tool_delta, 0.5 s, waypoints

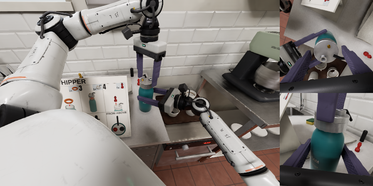R 24 346 388, -81 21 54, 56 1 83, 78. L 33 252 384, 0 100 1, -64 0 76, 84. Base. Head 43 41. Camera 1366, 0 66 75, 100 0 0

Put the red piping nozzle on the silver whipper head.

R500500500500499500489 L477546469498488413499 B500500500
